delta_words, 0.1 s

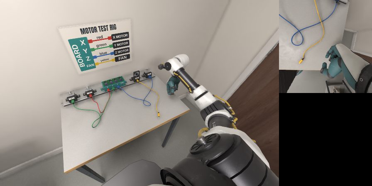R 207 537 494, -1 75 -66, -1 66 75, 9, tips 17 30 106, 18 64 108, 6 43 74, -10 40 66, -21 39 60. Base. Head -34 45. Camera 631, 1 72 69, 100 -2 0

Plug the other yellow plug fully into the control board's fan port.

R left 8 down 1 near 7 tipnear 3 ccw 12 tipleft 8 open 1t500500500i500500500m500500499r500500500l500500500 B500500500
